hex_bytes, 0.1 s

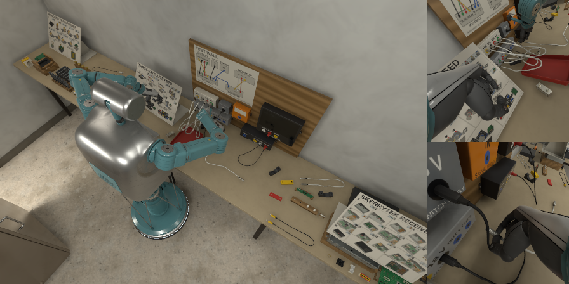R 42 1352 972, 2 88 47, 80 26 -53, 0, tips 18 36 106, 19 55 108, 7 46 63. L -374 1235 1075, 11 97 -23, -91 0 -41, 10, tips 17 -29 106, 17 -66 108, 7 -44 74. Base. Camera 1418, 0 84 54, 100 -1 0

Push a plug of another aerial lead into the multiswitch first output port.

7E2792852800800800FFA7F97D38207FA826820800800800800800800800800800E2C800800800800800800800800800800800800
